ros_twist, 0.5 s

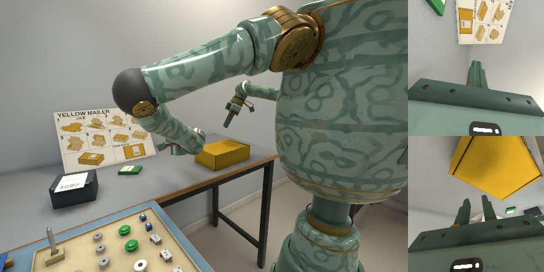R 552 17 174, 21 38 -90, -87 50 0, 26. L 477 361 160, 98 9 -20, 21 -12 97, 0. Base. Camera -272 592 374, 85 -46 -25, -47 -88 -1

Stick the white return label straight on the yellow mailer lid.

right_twist: {linear: {x: 0.000, y: 0.000, z: 0.000}, angular: {x: 0.00, y: 0.00, z: 0.00}}
right_gripper: {position: 0.026}
left_twist: {linear: {x: -0.096, y: 0.226, z: 0.037}, angular: {x: 0.01, y: -0.28, z: 0.28}}
left_gripper: {position: 0.033}
cmd_vel: {linear: {x: 0.000, y: 0.000}, angular: {z: 0.000}}
